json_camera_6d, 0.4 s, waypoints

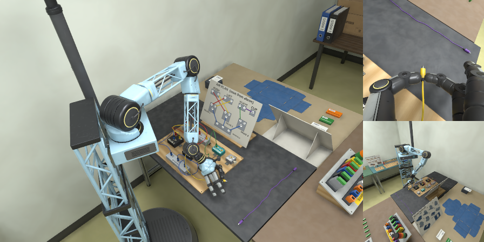R 244 352 1583, 69 69 22, -30 54 -79, 5, tips 0 -16 158, 30 104 172, 0 12 160, -30 106 171. Camera 1393, -11 -75 -66
{"arm": {"position": [0.244, 0.352, 1.583], "rotation": [0.665, -0.472, -0.579, -0.297, 0.543, -0.785], "gripper": 0.005, "thumb": [0.000, -0.016, 0.158], "index": [0.030, 0.104, 0.172], "middle": [0.000, 0.012, 0.160], "ring": [-0.030, 0.106, 0.171]}}

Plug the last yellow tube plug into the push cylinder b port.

{"arm": {"position": [0.228, 0.282, 1.558], "rotation": [0.790, -0.403, -0.462, -0.178, 0.571, -0.802], "gripper": 0.000, "thumb": [0.000, -0.006, 0.152], "index": [0.030, 0.098, 0.175], "middle": [0.000, -0.004, 0.150], "ring": [-0.030, 0.097, 0.176]}}
